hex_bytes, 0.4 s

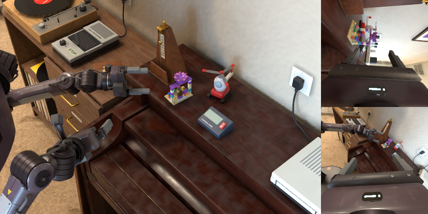R -226 934 879, 17 44 88, 91 -42 4, 110. L -95 1119 1296, 100 0 -3, 0 -100 0, 87. Camera 2141, -3 69 72, 100 4 0

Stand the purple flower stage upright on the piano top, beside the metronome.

7FE7FE7FB80080080000070B8CA636800800800000
